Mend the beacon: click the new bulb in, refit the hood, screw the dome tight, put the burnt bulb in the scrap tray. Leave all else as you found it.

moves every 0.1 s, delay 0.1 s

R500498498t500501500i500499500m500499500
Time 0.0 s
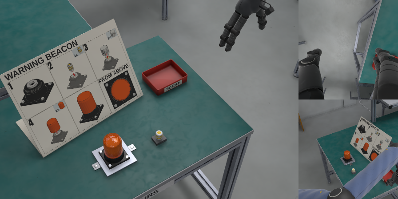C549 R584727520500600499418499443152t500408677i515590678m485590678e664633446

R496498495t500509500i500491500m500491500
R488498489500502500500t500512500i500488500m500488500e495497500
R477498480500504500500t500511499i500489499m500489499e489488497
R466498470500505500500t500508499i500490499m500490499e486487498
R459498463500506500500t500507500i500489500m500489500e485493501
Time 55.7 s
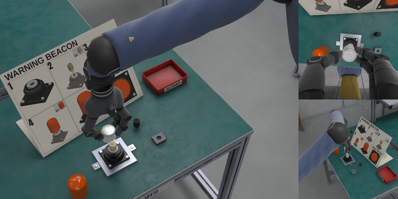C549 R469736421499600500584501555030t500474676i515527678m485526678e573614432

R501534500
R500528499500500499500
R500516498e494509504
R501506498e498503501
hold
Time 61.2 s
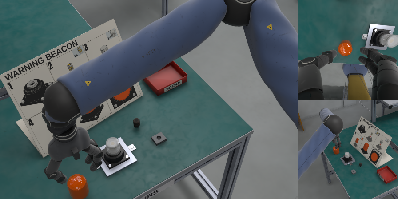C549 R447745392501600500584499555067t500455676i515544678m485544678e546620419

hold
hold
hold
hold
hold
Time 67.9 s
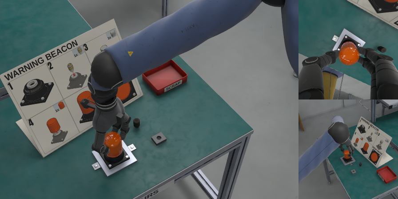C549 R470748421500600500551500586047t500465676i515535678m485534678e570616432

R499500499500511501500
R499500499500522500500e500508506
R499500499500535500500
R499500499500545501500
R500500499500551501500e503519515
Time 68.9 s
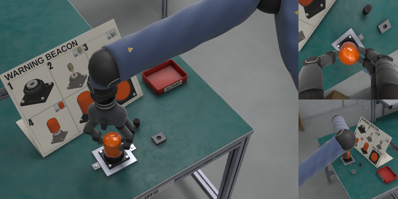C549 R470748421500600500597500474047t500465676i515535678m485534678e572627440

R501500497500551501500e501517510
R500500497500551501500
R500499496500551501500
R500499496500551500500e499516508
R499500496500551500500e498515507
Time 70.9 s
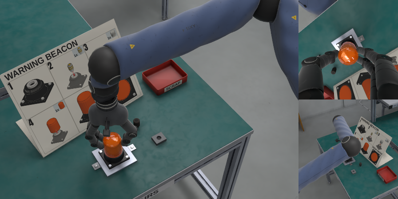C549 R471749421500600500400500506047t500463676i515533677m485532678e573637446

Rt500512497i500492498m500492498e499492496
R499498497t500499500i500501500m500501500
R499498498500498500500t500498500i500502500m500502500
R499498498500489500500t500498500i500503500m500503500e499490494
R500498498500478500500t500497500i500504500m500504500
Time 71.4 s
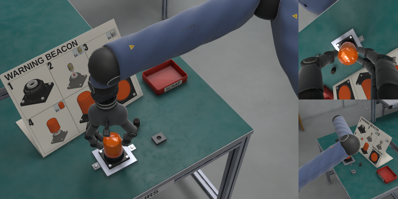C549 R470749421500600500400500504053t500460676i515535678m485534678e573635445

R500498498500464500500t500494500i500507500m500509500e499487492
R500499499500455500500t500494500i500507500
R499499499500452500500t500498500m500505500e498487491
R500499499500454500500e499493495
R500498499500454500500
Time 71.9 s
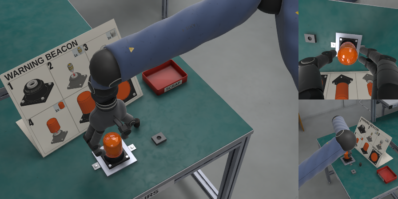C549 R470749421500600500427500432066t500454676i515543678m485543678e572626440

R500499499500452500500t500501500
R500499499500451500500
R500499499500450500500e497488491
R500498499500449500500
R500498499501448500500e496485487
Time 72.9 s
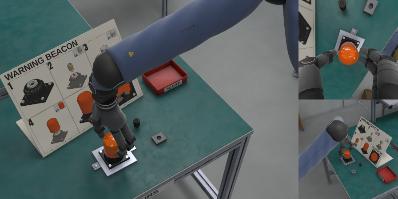C549 R470749421500600500581500441065t500455676i515543678m485543678e570613429

R500499499500447500500
R500499499500447500500e493485482
R500499499500447500500
R500498499500447500500
R500499499500447500500e491487481
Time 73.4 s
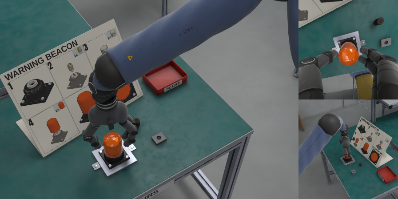C549 R470749421500600500591500541065t500455676i515543678m485543678e567603418

R500499499500451500500e493490485
R500498498500461500500e498502501
R500499499500474500500e503510513
R500499500500487500500
hold
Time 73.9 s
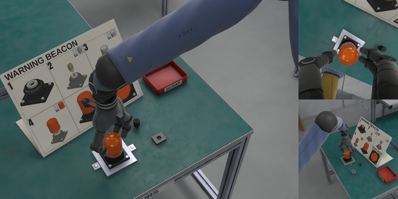C549 R470749421500600499551500586065t500455676i515543678m485543678e566602417

hold
R500499498
Rt500505500i500495500m500495500
hold
Rt500505500
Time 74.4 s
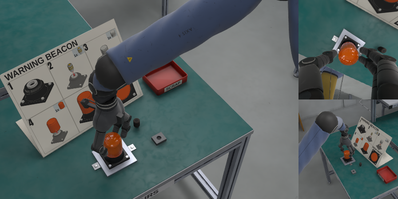C549 R470749421500600500551500586061t500457677i515541678m485541678e566602417

Rt500505500i500496500m500495500
Rt500505500i500496500m500495500
Rt500505500i500496500
Rt500499500i500496500m500500501
Ri500500501m500501500
Rt500510498i500494499m500493499
Rt500523494i500486497m500484496
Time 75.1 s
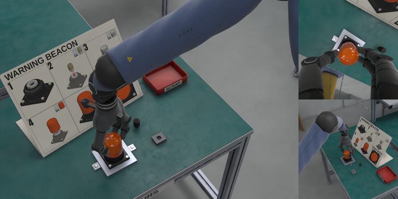C549 R470749421500600500551500586053t500461677i515536678m485536678e566602417

Rt500532489i500478493m500476493
Rt500531489i500478493
R500498499500504500500t500531489i500477493m500476493e501508509
R500498499500514500500e504513516
R500498499500526500500
R500499499501540500500
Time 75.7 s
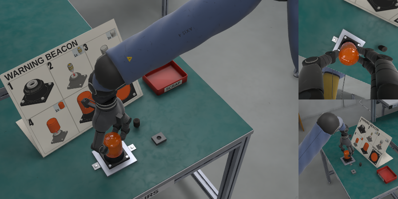C549 R470749421500600499558500582047t500464676i515534678m485534678e567604420

R500499499501549500500
R500498499500553501500
R500499499500553501500e504518518
R500499498500553500500
R500499498500553500500
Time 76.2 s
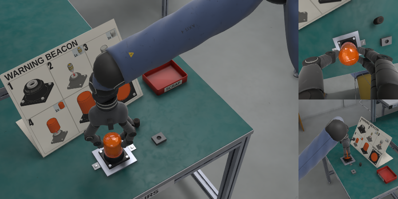C549 R470749421499600500599501511047t500464676i515534677m485534678e570613429

R500499498500553500500e503519515
R500498498500553500500
R500499497500552500500
R500499497501551500500e501518513
R499499497501551500500
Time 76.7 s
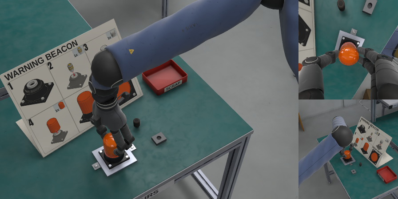C549 R470749421500600499566500425047t500464676i515534677m485534678e572622437

R499499497500551500500e500516510
R499499497500550501500
R499499497501550500500
R499499497501551500500e499516509
R498499497500551500500
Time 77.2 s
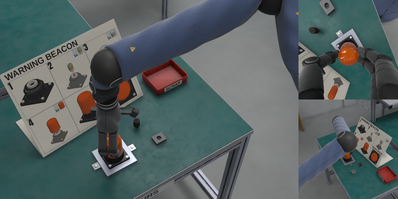C549 R471749421500600500481500402047t500464676i515534677m485534678e573630442

R498499497500550501500e499515508
R498499498500550500500
R498499498501550500500
R498499498501550500500e498514506
R498499498500544500500e498501500
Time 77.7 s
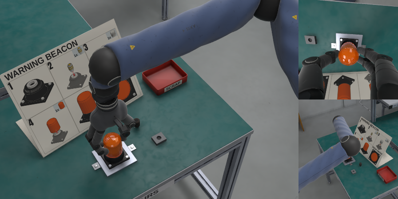C549 R471749421500600500411500455047t500464676i515533677m485534678e573637446

R498499498500534500500e498487493
R498498498501521500500e498485492
hold
hold
Rt500528491i500480495m500479495e500496497
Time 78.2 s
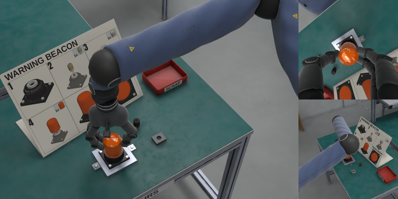C549 R471749421500600500400500506047t500464676i515533677m485534678e572634444

R499497499t500513497i500491498m500490498e500491495
Rt500499500i500501500m500501500e500492495
R499498499500498500500t500498500i500502500m500502500
R499498499500489500500t500497500i500503500m500503500
R499498499500478500500t500497500i500503500m500504500
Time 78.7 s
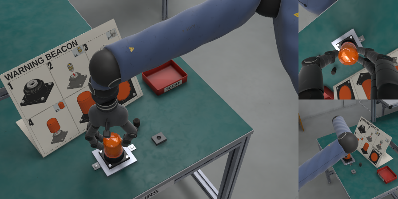C549 R471749421500600500400500505051t500461677i515535678m485535678e573631443

R499498498500464500500t500494500i500507500m500507500e498490494
R500499498500454500500t500494500
R500499498500450500500t500496500e498486490
R500499499500450500500t500499500
R500498499500450500500t500501500e497485489
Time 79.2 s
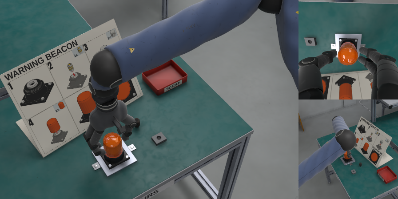C549 R470749421500600500417500444065t500455677i515542678m485542678e572626439

R501499499500449499500
R500499499500448500500
R499499499500448500500e497487488
R500498500500448500500
R500498499500447500500e495484485
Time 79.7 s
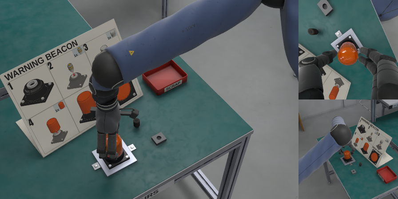C549 R470749421500600500505500400065t500455677i515542678m485543678e571616432

R500499499500447500500
R500499499500447500500
R500499499500447500500e494485484
R500499499500447500500
R500498498500447500500
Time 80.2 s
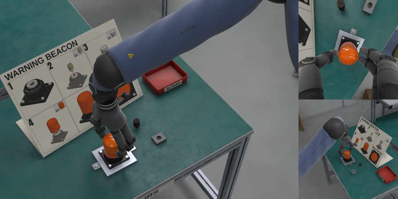C549 R471749421500600499579500439065t500455677i515542678m485543678e569609425

R500499499500447500500e493486482
R500498499500447500500
R500498499500447500500
R500499499500447500500e492488481
R500499499500447500500
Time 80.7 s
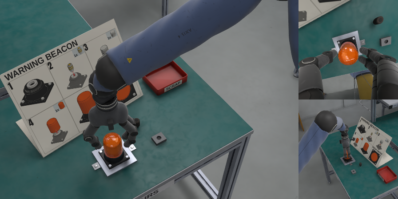C549 R471749421500600500595500531065t500455677i515542678m485543678e565601415

R499498499500454500500e495495491
R500498499500465500500e501505508
R500499500500480500500e503509513
R500500499500492500500
hold
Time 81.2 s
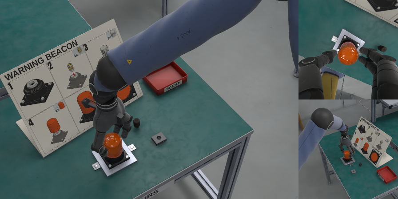C549 R471749421500600500552500585065t500455677i515542678m485543678e564598412

hold
R500498499t500502500i500499500m500498500
Rt500505500i500495500m500495500
Rt500505500
Rt500505500m500495500
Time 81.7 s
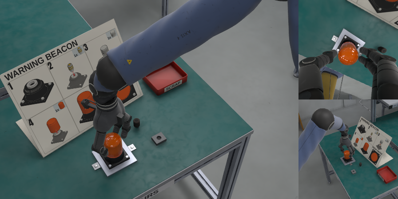C549 R471749421500600500551500586062t500457677i515541678m485541678e564599412

Rt500505500i500496500m500495500
Rt500501500i500496500m500495500
Rt500499500i500496500m500495500
Ri500496500m500499500
Ri500496500m500501500
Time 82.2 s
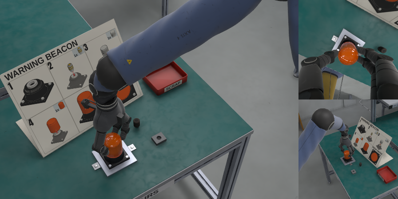C549 R471749421500600500551500586052t500460677i515535678m485534678e564599412

Rt500503499i500499500m500498499
Rt500515497i500491498m500489498
Rt500526492i500483495m500481495
Rt500531490i500477493m500476493
R500499499500508500500e503511514
R500499499500519500500t500530490i500477493m500476493e509523531
R500499499500532501500e513532540
R500499499500543501500
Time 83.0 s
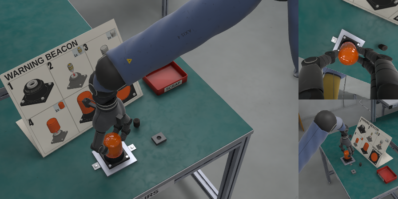C549 R471750421500600500565500576047t500463676i515533677m485533678e568606422

R500499498500550500500
R499499498500552500500
R499499498500552500500
R500499498500552500500e503518516
R500499498500552500500
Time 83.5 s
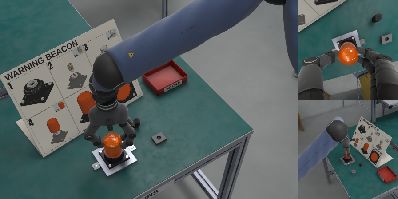C549 R471750421500600500600500505047t500463676i515533677m485533678e570614430

R500499498501552500500
R500499499501551501500e502518514
R500499498500551501500
R500499498500551500500
R500499499500549500500e500516510
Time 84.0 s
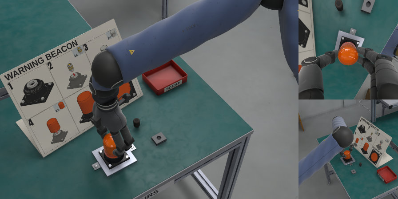C549 R471750421500600500564500423047t500463676i515532677m485532678e572623437

R500499498501547500500e499508505
R500499498501547500500e499506504
R500499498501549500500
R500499498501551500500e500515508
R500499498501552500500
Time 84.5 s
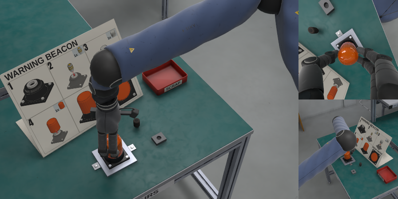C549 R471750421500600500481500402047t500463676i515532677m485532678e572628441

R500499498500552500500e499516508
R500499498500552500500
R500499498501552500500
R500499498501551500500e497514506
R500499498500547500500e497505502
